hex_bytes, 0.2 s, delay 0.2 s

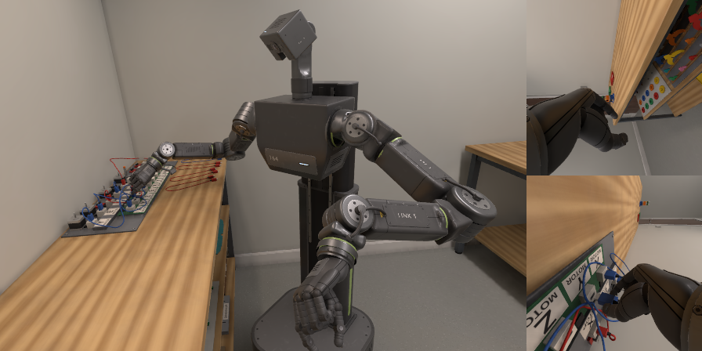R -536 461 1117, -74 67 -7, 7 -3 -100, 6, tips 13 27 104, 13 54 105, 6 37 56, -8 35 50, -18 34 45. L 67 391 334, 17 71 -68, 91 15 38, 17, tips 13 -19 104, 13 -60 105, 5 -37 62, -8 -34 56, -18 -33 50. Base. Camera 526, -2 36 93, 100 6 0

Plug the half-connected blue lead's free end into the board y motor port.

814806811800800800FFF800800800800800800800800800800800800800800800800800800800800800CA2800800800800800800800800800800800800800800800800800800
